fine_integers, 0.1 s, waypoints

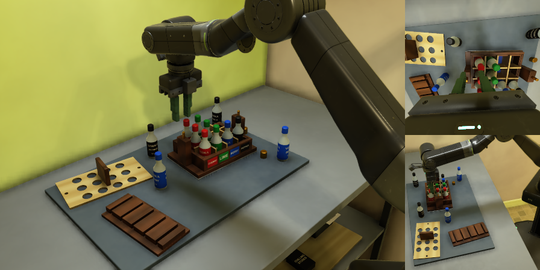R 541 -517 162, 3 -3 -100, -67 -74 0, 30. Base. Camera 396 431 621, 8 -87 -48, -100 -8 -2
54111,-51663,16182,29175,-11192,618,3014,0,0,0

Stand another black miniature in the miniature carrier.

61009,-52875,15314,28851,-11031,1794,3014,21,-22,6
